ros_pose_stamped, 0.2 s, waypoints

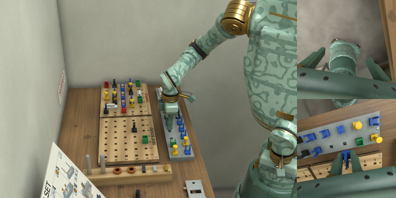R 205 -416 892, 0 0 -100, 81 59 0, 21. L 345 43 899, 0 0 -100, 0 -100 0, 110. Base. Camera 1315 165 1774, -73 -45 -52, -52 85 0
right_pose: {position: {x: 0.2045, y: -0.4157, z: 0.8919}, orientation: {x: -0.453, y: -0.891, z: 0.000, w: 0.001}}
right_gripper: {position: 0.0209}
left_pose: {position: {x: 0.3452, y: 0.0428, z: 0.8994}, orientation: {x: -1.000, y: 0.000, z: 0.000, w: 0.000}}
left_gripper: {position: 0.1100}
base: {forward: 0.0000, left: 0.0000, turn_left: 0.000}

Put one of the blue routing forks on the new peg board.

right_pose: {position: {x: 0.2374, y: -0.4405, z: 0.9045}, orientation: {x: -0.454, y: -0.891, z: -0.001, w: 0.003}}
right_gripper: {position: 0.0004}
left_pose: {position: {x: 0.3456, y: 0.0424, z: 0.8995}, orientation: {x: -1.000, y: 0.000, z: 0.000, w: 0.000}}
base: {forward: 0.0000, left: 0.0001, turn_left: 0.000}
